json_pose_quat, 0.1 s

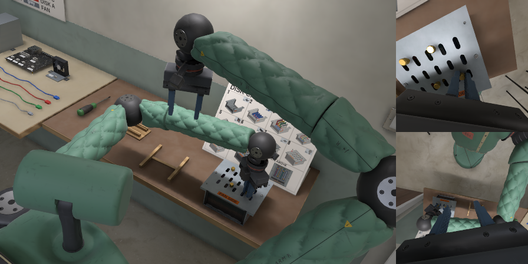R 430 -4 482, 0 0 -100, -47 88 0, 54. L 669 -156 96, 0 0 -100, -55 -84 0, 13. Base. Camera -243 -410 1034, 70 37 -61, 55 -82 13
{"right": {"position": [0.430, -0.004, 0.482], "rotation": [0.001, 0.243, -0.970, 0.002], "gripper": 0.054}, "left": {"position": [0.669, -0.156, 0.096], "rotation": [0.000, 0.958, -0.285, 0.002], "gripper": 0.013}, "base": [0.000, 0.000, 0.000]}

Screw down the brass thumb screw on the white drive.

{"left": {"position": [0.670, -0.156, 0.096], "rotation": [0.000, 0.870, -0.494, 0.001], "gripper": 0.000}}
